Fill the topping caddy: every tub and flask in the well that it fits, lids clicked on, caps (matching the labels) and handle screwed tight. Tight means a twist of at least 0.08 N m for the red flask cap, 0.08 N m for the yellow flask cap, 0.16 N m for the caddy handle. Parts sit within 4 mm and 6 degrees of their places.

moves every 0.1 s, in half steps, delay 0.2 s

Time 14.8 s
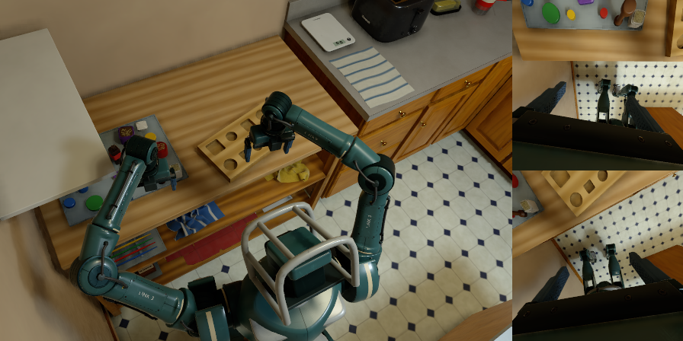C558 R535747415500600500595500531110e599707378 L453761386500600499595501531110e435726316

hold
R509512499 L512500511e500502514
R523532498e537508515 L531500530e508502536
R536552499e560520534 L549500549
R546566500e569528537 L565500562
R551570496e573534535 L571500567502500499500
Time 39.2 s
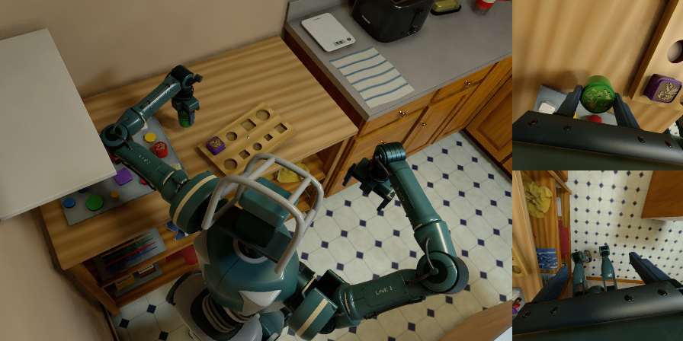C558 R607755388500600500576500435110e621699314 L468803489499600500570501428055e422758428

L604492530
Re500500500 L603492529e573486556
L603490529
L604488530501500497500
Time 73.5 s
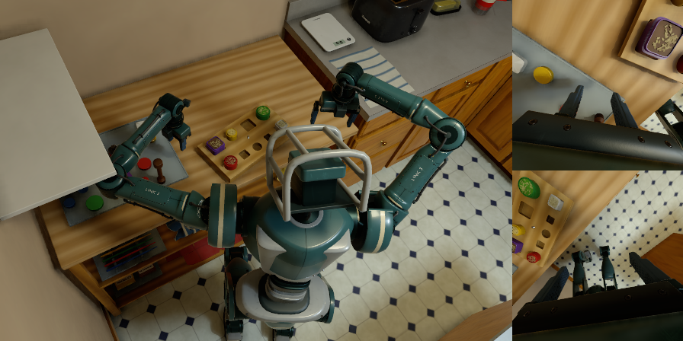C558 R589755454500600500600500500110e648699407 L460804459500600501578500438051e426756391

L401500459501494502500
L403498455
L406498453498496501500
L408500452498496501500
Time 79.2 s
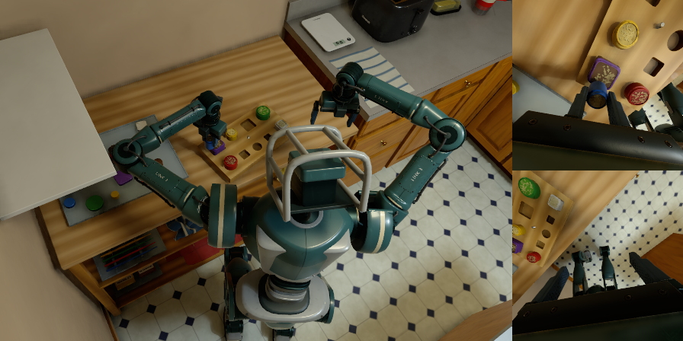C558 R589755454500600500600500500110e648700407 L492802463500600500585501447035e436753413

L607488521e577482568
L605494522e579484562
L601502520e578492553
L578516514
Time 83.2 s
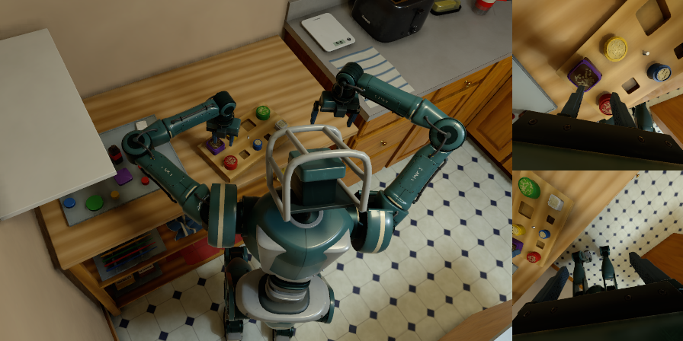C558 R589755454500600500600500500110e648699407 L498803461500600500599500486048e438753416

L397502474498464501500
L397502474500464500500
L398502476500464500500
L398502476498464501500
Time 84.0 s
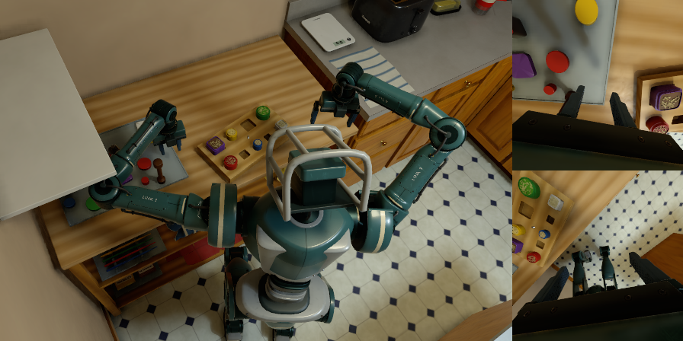C558 R589755454500600500600500500110e648699407 L453803450501600500591500540048e423757381

L398502476498464501500
L402502475498466501500
L420500480500478500500
L441500485501488502500
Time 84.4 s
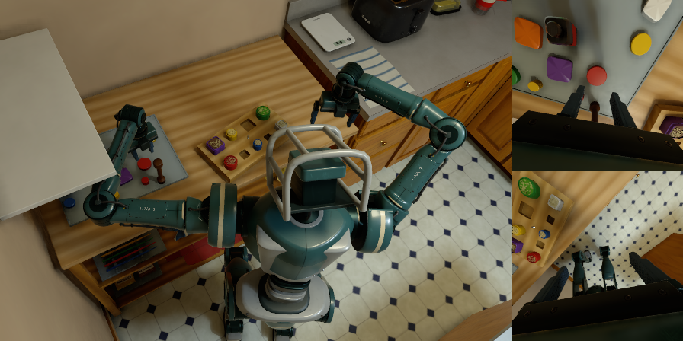C558 R589755454500600500600500500110e648699407 L430803444500600500577500564048e422758370

L468500493
L489500498
hold
hold
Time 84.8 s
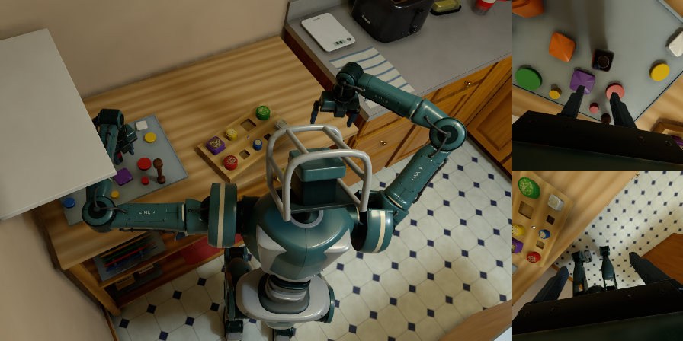C558 R589755454500600500600500500110e648699407 L417804440500600500569500573048e422758366

L485504513500498500500
L468508527500496500500
L460516533
L462524533
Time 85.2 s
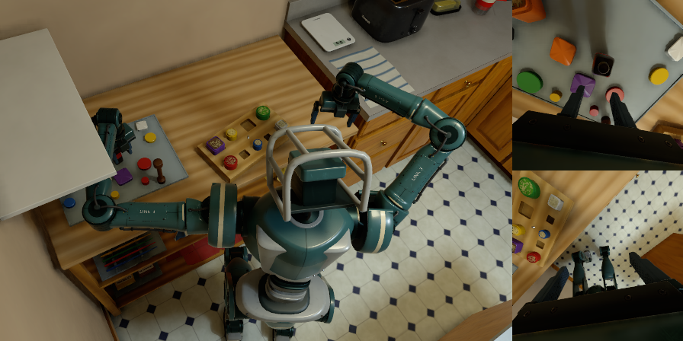C558 R589755454500600500600500500110e648699407 L414804442500600500568500573048e422758367

L471536528
L479544519
L490544510
L497538502
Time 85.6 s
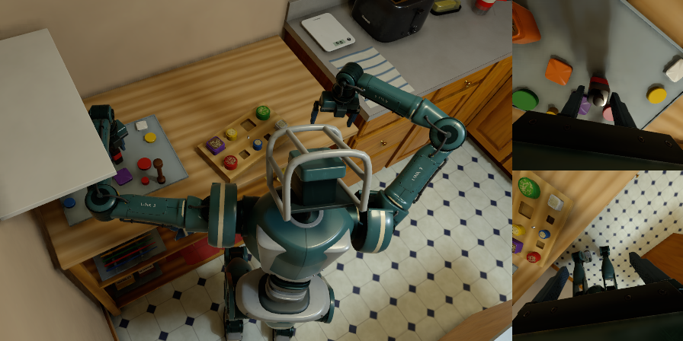C558 R589755454500600500600500500110e648699407 L407811449500600500567500574048e423758375

L500522500
L500508500
hold
L500500500500500500460
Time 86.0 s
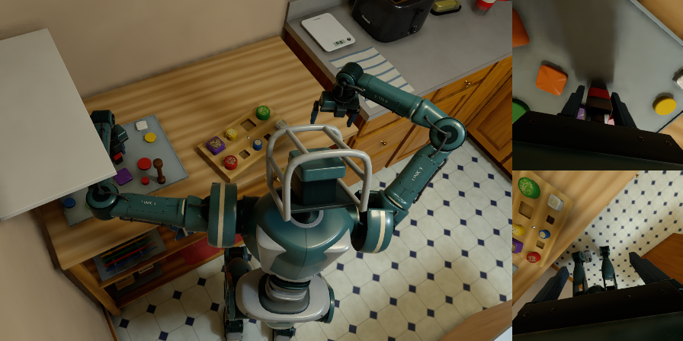C558 R589755454500600500600500500110e648699407 L406817449500600500568500574048e423758376

L500498500500500500460
L500498500500500500460
L500500500500500500467
L500500500
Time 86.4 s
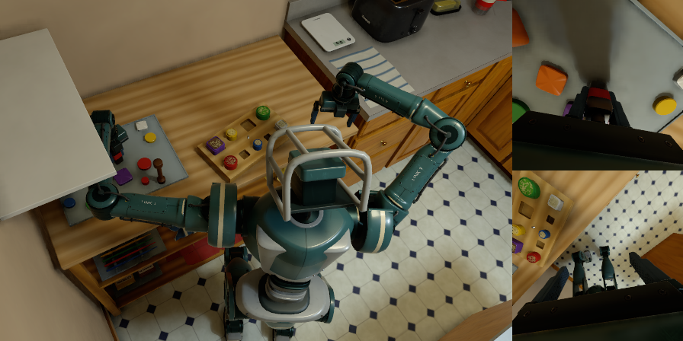C558 R589755454500600500600500500110e648699407 L406817449500600500568500574033e423758376

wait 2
L516474501
L537452504
L567452505
L593466508500502500500
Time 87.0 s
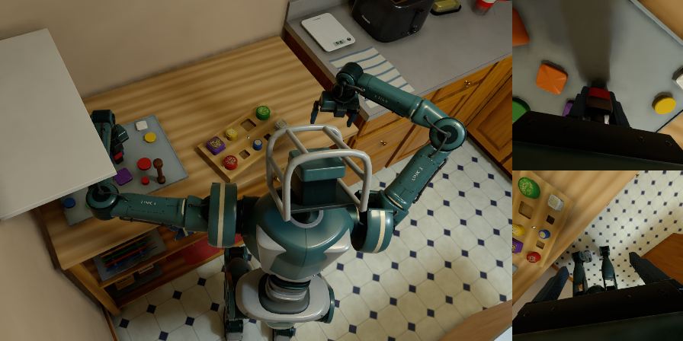C558 R589755454500600500600500500110e648699407 L406817449500600500567500574033e423758376

L604478510
L609486510499502498500
L612490510
L613492509499502498500
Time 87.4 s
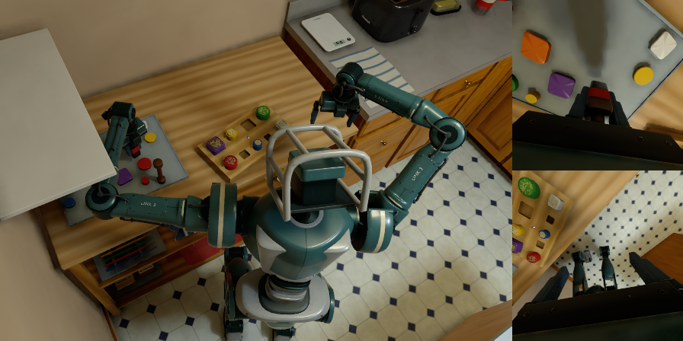C558 R589755454500600500600500500110e648699407 L423808451499600500568500573033e423758376

L612492510
L610490511499502498500
Re500500500 L609490510499504498500e513494557
L611492508e519490562
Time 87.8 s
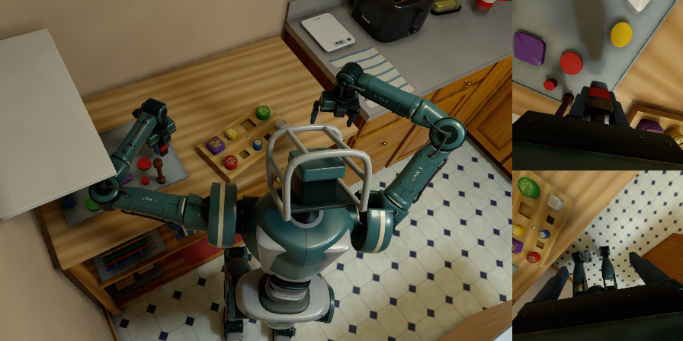C558 R589755454500600500600500500110e648699408 L450805454499600500569501572033e424758384

L612490510
L610490511500502500500
L609494510
L611496508501502497500
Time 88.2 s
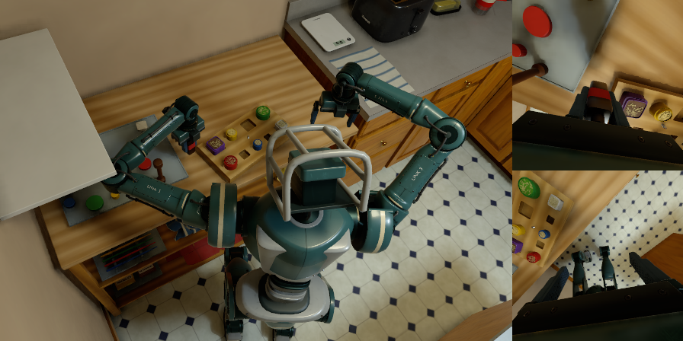C558 R589755454500600500600500500110e648699407 L474803456499600500570501571033e428757398

L608492508501502497500
L604488510499502498500e557490575
L602486510500502500500e561484570
L596490509500502500500
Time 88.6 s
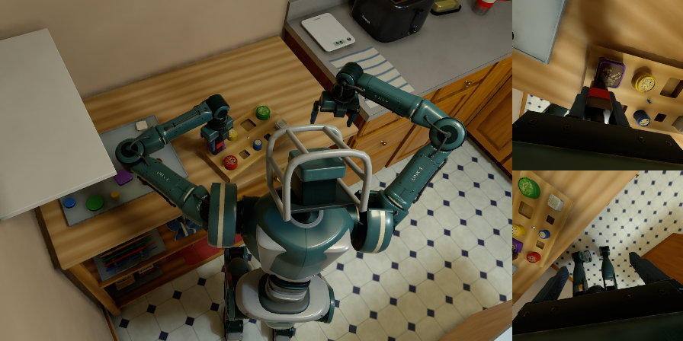C558 R589755454500600500600500500110e648699407 L499802458500600500571500570033e438756416

L575506506
L549520505
L523518501
L506506501
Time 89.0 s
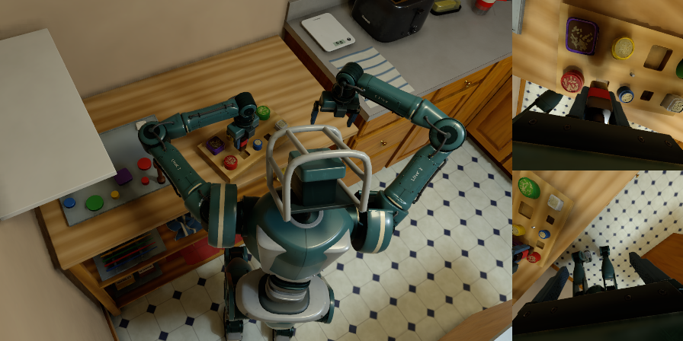C558 R589755454500600500600500500110e648700407 L519801461499600499572501569033e451754430

hold
hold
hold
L500514500500502500500
L499528498
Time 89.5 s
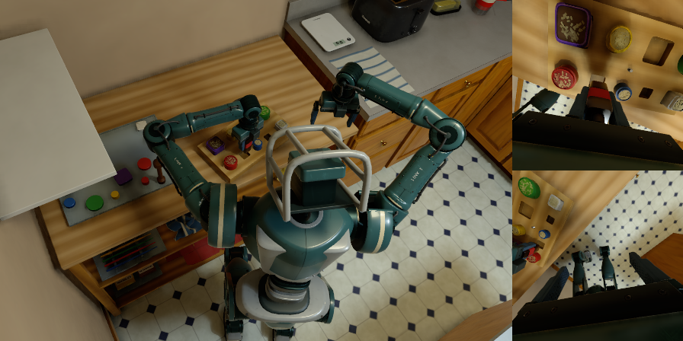C558 R589755454500600500600500500110e648700407 L522803461500600500572501569033e453756432

L499536498
L499536498
L502532499
L500526500
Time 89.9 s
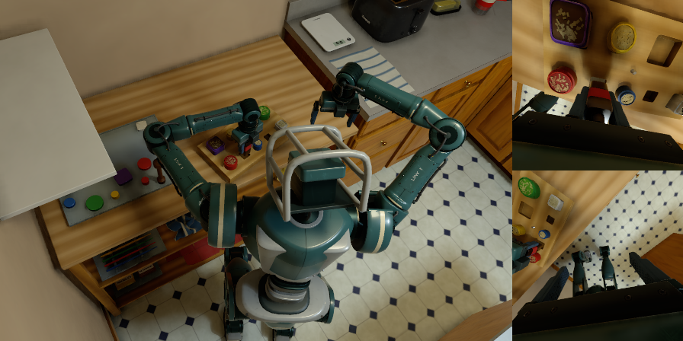C558 R589755454500600500600500500110e648700407 L522807461500600500573501569033e453758431

L500522500
L500516500
hold
hold
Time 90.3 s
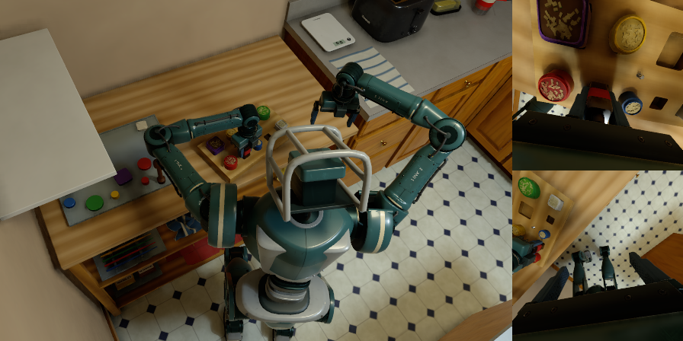C558 R589755454500600500600500500110e648700407 L522815461500600500573501569033e453761431

L500500500
hold
L500500500500500500510
L500500500500500500508
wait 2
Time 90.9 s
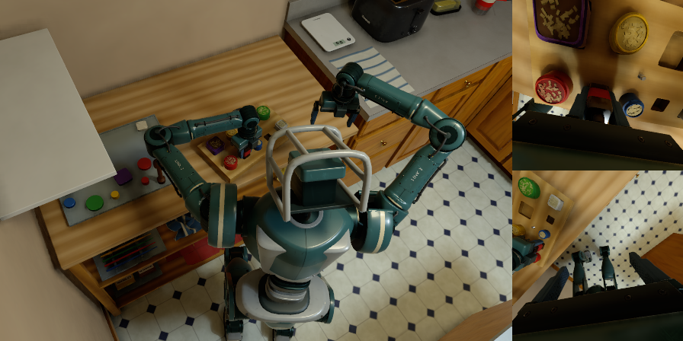C558 R589755454500600500600500500110e648700407 L522816461500600500573501569033e453762431

hold
hold
L500472500
L500440500e498468501
L500416500e500456500
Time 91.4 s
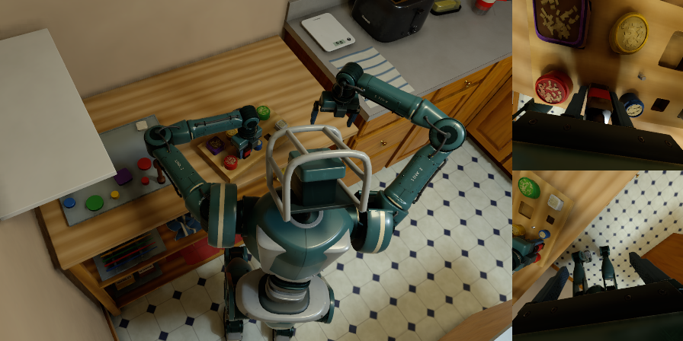C558 R589755454500600500600500500110e648700407 L522815460500600499573501569041e453762431

L493408497e498454497
L467422494500498500500
L438450492500496500500
L431504492500496500500
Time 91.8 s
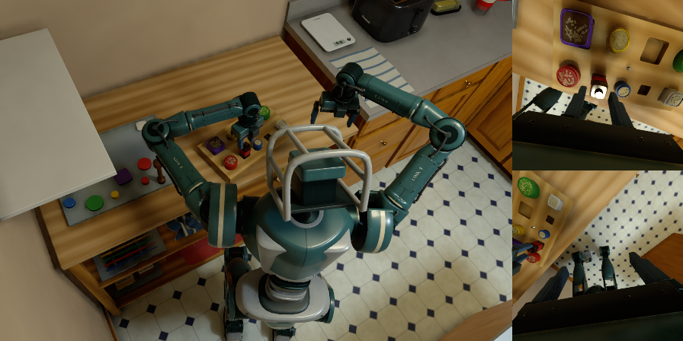C558 R589755454500600500600500500110e648699408 L520797460500600500573500569041e453753431

L434548492500494500500
L427554490500492500500
L414534489500492500505
L403514487500492500500
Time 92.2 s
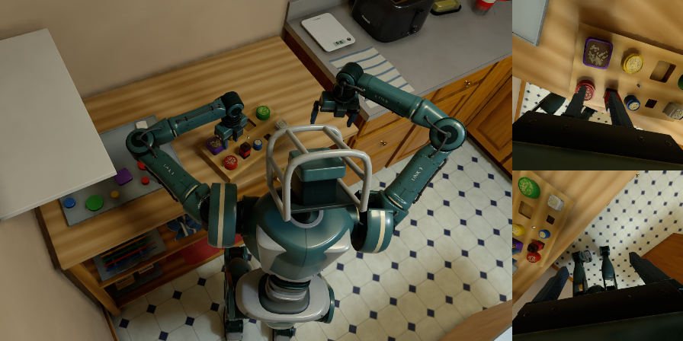C558 R589755454500600500600500500110e648699407 L506800458500600500570500572041e443754422

L398504486500492500510
L398500486500490500500
L396500487499490503504
L396500487499490503500
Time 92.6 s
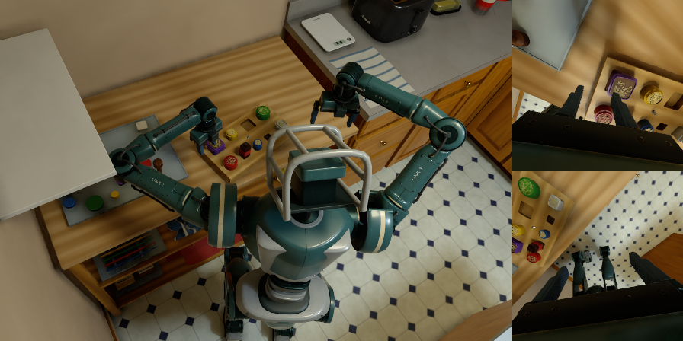C558 R589755454500600500600500500110e648699407 L484803455501600500565499576051e431757405

L395500485500490500504
L395500485500490500500
L398500486501492502504
L398502486501492502500
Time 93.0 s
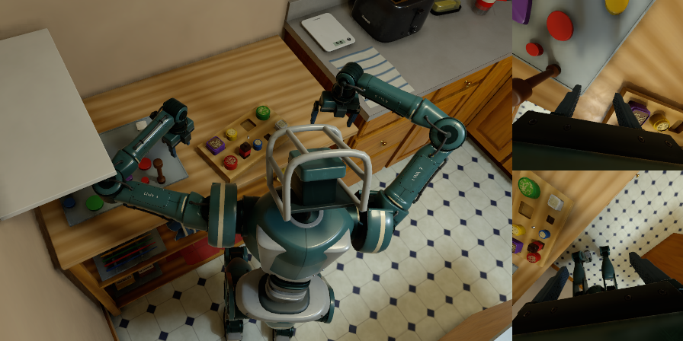C558 R589755454500600500600500500110e648699407 L461803452501600500559499581059e425758388

L396502487498490501500
L396504487498490501500
L396504487501490502500
L395504485501490502500
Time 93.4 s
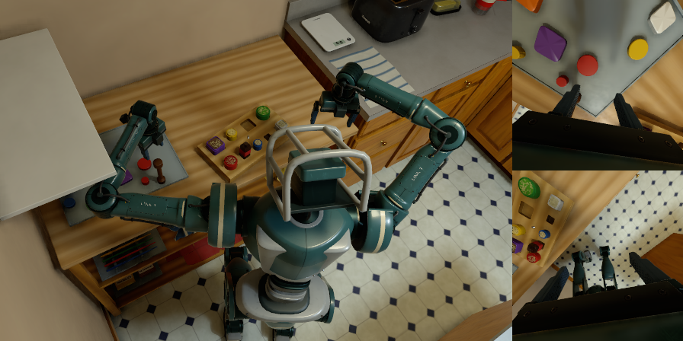C558 R589755454500600500600500500110e648699407 L438803448501600500553500585063e423758376

L395504485500490500500
L395502485500490500500
L396500487499490503500
L398500486499492503500
